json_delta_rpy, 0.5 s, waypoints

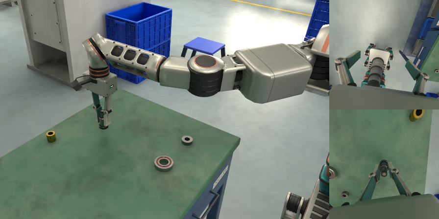R 399 -859 75, 0 0 -100, 0 -100 0, 25. L 419 -15 303, 0 0 -100, 0 -100 0, 144. Camera 1029 -204 718, -70 -45 -56, -56 83 5

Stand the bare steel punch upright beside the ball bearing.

{"right": {"position": {"x": 93.0, "y": 163.1, "z": 1.7}, "rotation": {"roll": 0.0, "pitch": -0.1, "yaw": 0.0}, "grip": 0.00}, "left": {"position": {"x": -0.1, "y": 0.3, "z": 0.0}}}
